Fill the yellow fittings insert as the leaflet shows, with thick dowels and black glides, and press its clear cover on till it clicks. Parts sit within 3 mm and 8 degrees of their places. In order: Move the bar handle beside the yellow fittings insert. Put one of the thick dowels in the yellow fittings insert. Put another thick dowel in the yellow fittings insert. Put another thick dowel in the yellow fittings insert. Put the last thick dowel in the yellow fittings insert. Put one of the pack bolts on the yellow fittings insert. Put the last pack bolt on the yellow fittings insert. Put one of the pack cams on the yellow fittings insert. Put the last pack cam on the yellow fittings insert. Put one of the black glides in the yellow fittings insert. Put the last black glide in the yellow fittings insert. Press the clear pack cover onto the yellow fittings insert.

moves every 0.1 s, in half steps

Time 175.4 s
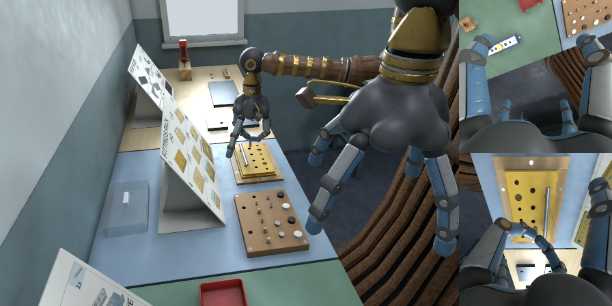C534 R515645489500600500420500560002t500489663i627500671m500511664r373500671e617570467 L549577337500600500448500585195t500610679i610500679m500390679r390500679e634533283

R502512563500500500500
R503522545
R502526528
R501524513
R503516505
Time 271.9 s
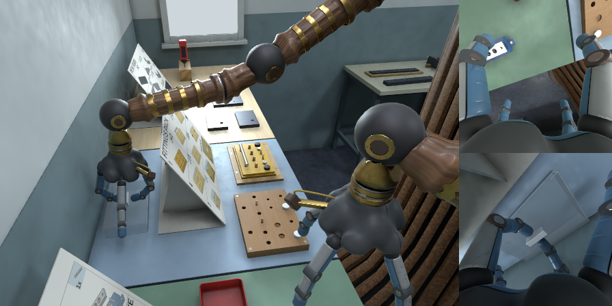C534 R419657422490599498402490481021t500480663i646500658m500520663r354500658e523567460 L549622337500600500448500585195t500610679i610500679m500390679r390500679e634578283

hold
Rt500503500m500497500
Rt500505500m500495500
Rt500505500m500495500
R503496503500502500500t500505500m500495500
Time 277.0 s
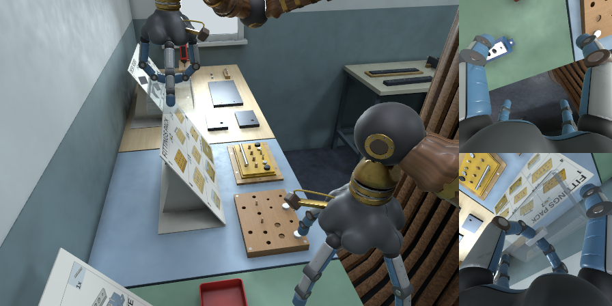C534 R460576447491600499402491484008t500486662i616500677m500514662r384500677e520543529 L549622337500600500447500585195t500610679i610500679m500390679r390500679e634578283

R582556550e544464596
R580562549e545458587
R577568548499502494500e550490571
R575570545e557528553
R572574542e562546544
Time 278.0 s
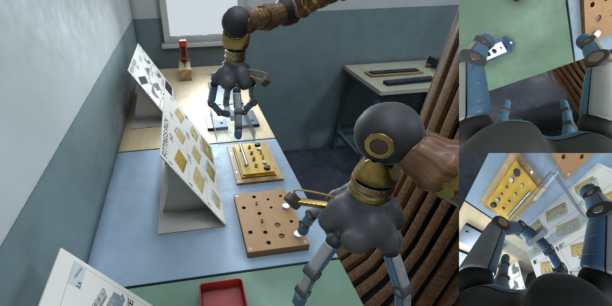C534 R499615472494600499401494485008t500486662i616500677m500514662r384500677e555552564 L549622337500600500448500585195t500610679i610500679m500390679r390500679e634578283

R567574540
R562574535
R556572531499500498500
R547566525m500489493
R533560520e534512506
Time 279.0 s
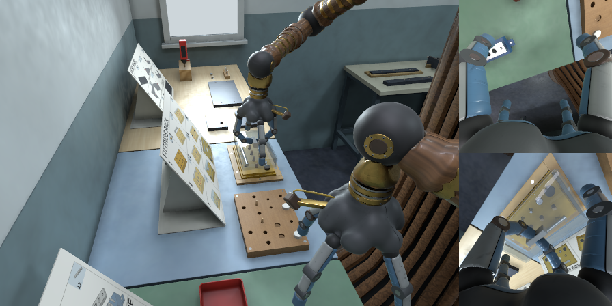C534 R517647484495600499401495485008t500486662i616500677m500514662r384500677e578562570 L549622337500600500448500585195t500610679i610500679m500390679r390500679e634578283

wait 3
R502498499
hold
R501498497
R501498497
hold
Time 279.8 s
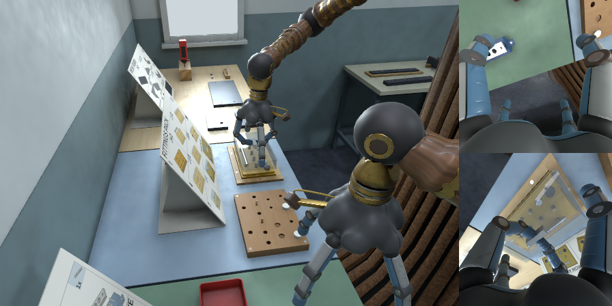C534 R517648483495600499401495485008t500486662i616500677m500514662r384500677e578563570 L549622337500600500448500585195t500610679i610500679m500390679r390500679e634578283

hold
R501502497502502499500
R499508498
R499512498
R502512499
R502512499
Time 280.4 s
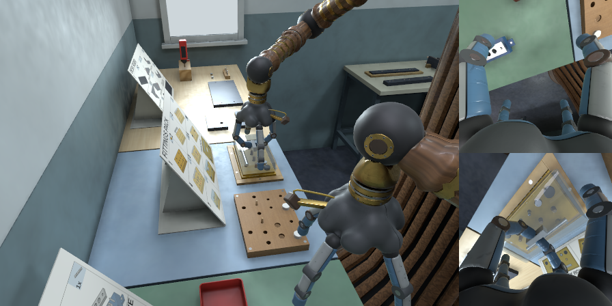C534 R517650483496600500401496486008t500486662i616500677m500514662r384500677e578564569 L549622337500600500448500585195t500610679i610500679m500390679r390500679e634578283

R503512501500500500500
R503512501
R502512499
R501514497
R501518497
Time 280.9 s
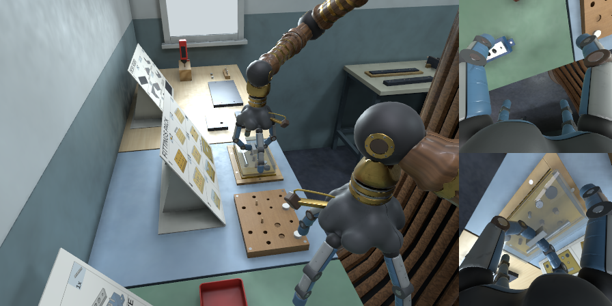C534 R517653483496600500401496486008t500486661i616500677m500514661r384500677e578565568 L549622337500600500448500585195t500610679i610500679m500390679r390500679e634578283

R502520499
R502524499t500508496m500486492
hold
R501518497
R501512497
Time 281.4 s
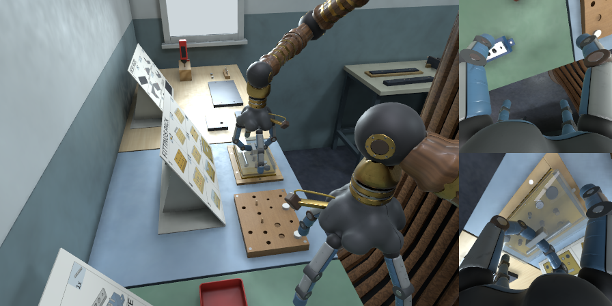C534 R517654483496600500401496486009t500486660i616500677m500514660r384500677e578565568 L549622337500600500448500585195t500610679i610500679m500390679r390500679e633578283

R501504497
R501498497
R504494498
R504490498
R504490498
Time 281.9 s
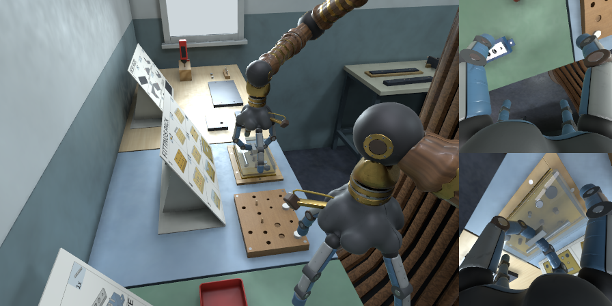C534 R517653483496600500401496486008t500486662i616500677m500514662r384500677e578565568 L549622337500600500447500585195t500610679i610500679m500390679r390500679e634578283

R502490499t500509493m500487490
hold
hold
hold
R502498499
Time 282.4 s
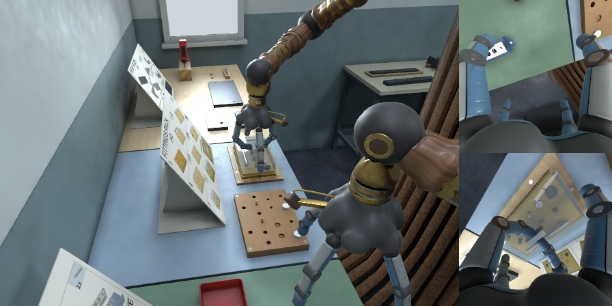C534 R517652483496600500401496486008t500486663i616500677m500514662r384500677e578565568 L549622337500600500447500585195t500610679i610500679m500390679r390500679e634578283

R504502498t500504497m500494496
R504504498t500499500m500499500
R502502499m500501500
Rt500498500m500502500
Rt500498499m500502499
R502498499t500497500i502500499m500503500r498500499
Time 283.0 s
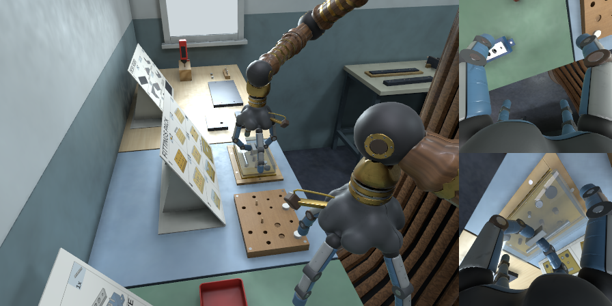C534 R517653483496600500401496486014t500483662i616500677m500516662r384500677e578565568 L549622337500600500448500585195t500610679i610500679m500390679r390500679e634578283

R502488499t500492500i514500493m500510500r485500492
R502472499t500488500i521500489m500513500r480500488
R503458501i517500490m500511501r480500487
R503446501t500495500i515500489r485500489
R507432501i511500491r490500492
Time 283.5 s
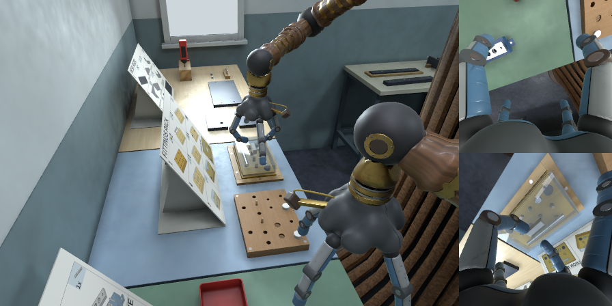C534 R517642483496600500401496486039t500471663i639500663m500529663r359500662e577563570 L549622337500600500448500585195t500610679i610500679m500390679r390500679e634578283

R514426502r494500495e489470514
R521428502i504500496r496500497
R523434503i502500498
R523444503
R521452503
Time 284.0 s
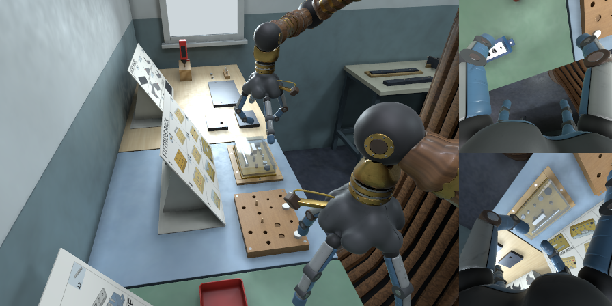C534 R522625484495600500401495486040t500470663i646500658m500530663r354500658e578556574 L549622337500600500448500585195t500610679i610500679m500390679r390500679e634578283

R518460501
R513470500
R509482500
hold
hold
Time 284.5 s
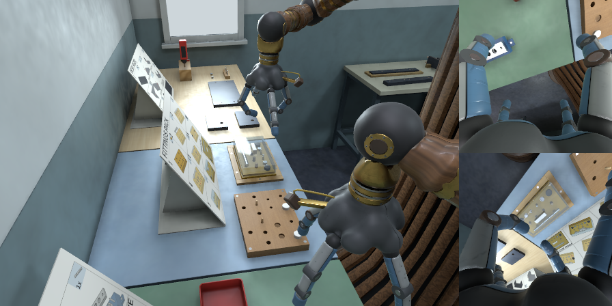C534 R524619484496600500401496486040t500470663i646500657m500530663r354500658e578553575 L549622337500600500448500585195t500610679i610500679m500390679r390500679e634578283

hold
hold
hold
hold
hold
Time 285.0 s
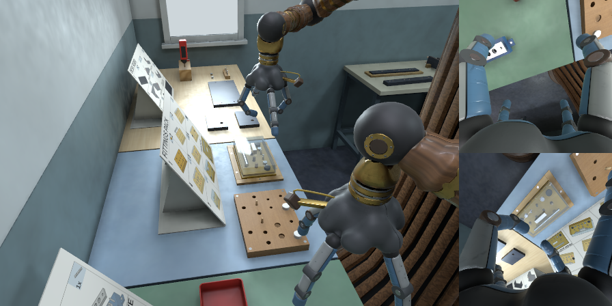C534 R524619484496600500401496486040t500470663i646500657m500530663r354500658e578553575 L549622337500600500448500585195t500610679i610500679m500390679r390500679e634578283

hold
hold
hold
hold
hold
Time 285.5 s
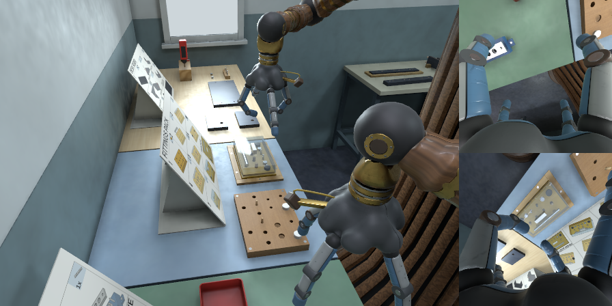C534 R524619484496600500401496486040t500470663i646500657m500530663r354500658e578553575 L549622337500600500448500585195t500610679i610500679m500390679r390500679e634578283

done
